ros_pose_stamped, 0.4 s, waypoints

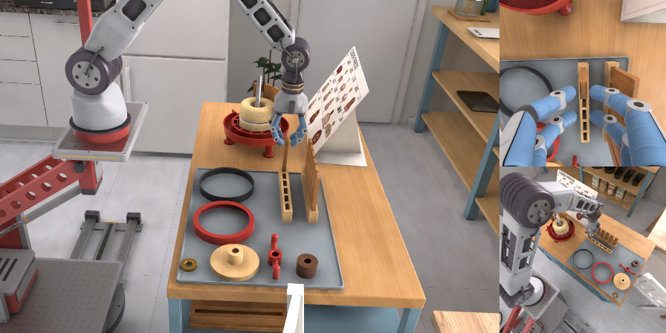R 779 -53 158, 0 0 -100, 100 0 0, 17, tips 18 -16 147, 18 17 146, -18 17 146, -18 -16 146. Base. Camera 645 -1350 859, 2 85 -53, 100 1 5
pose: {position: {x: 0.7790, y: -0.0532, z: 0.1580}, orientation: {x: -0.707, y: -0.707, z: 0.000, w: 0.001}}
gripper: {position: 0.0165}
thumb: {thumb_x: 0.0185, thumb_y: -0.0159, thumb_z: 0.1467}
index: {index_x: 0.0184, index_y: 0.0166, index_z: 0.1465}
middle: {middle_x: -0.0184, middle_y: 0.0165, middle_z: 0.1464}
ring: {ring_x: -0.0184, ring_y: -0.0163, ring_z: 0.1464}
base: {forward: 0.0000, left: 0.0000, turn_left: 0.000}

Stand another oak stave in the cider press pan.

pose: {position: {x: 0.7789, y: -0.0532, z: 0.1368}, orientation: {x: -0.707, y: -0.707, z: 0.000, w: 0.001}}
gripper: {position: 0.0029}
thumb: {thumb_x: 0.0185, thumb_y: -0.0079, thumb_z: 0.1468}
index: {index_x: 0.0184, index_y: 0.0094, index_z: 0.1466}
middle: {middle_x: -0.0184, middle_y: 0.0098, middle_z: 0.1464}
ring: {ring_x: -0.0184, ring_y: -0.0095, ring_z: 0.1464}
base: {forward: 0.0000, left: -0.0001, turn_left: 0.000}
